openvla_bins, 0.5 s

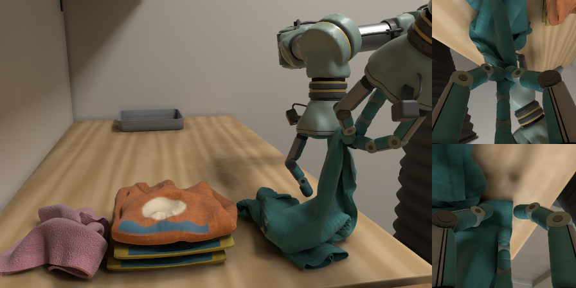R 180 76 673, 0 99 15, 100 1 -5, 31, tips 0 -25 146, 20 11 145, -20 12 145. L 189 -10 542, -29 65 70, -95 -13 -28, 0, tips 0 9 144, 6 -3 142, -6 -5 143. Base. Camera 289, 0 -97 -24

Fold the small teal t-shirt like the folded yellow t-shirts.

127 145 127 132 120 124 60 128 127 129 130 129 129 126 128 129 128 128 128 135 128 129 27 128 128 128 128 128 128 128 128 128 128 128 128
